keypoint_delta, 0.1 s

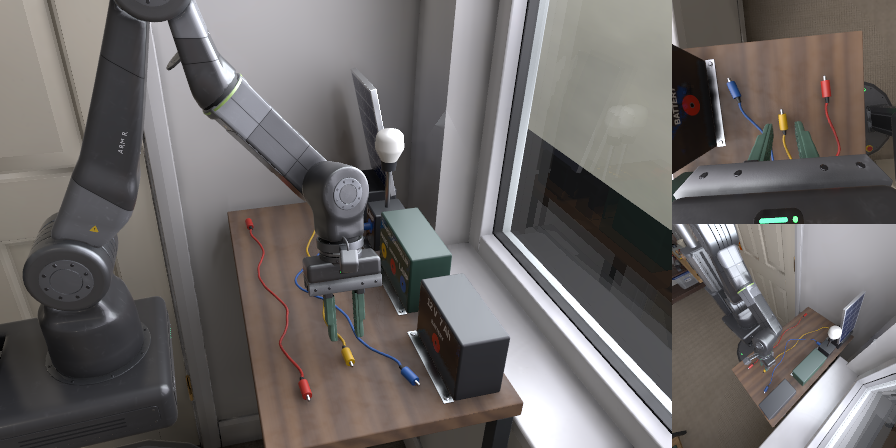R 10 606 692, 6 97 -25, -97 0 -23, 30. Camera 1464, 0 51 86, 100 1 0

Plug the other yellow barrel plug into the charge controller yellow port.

R500512501500501500500501499
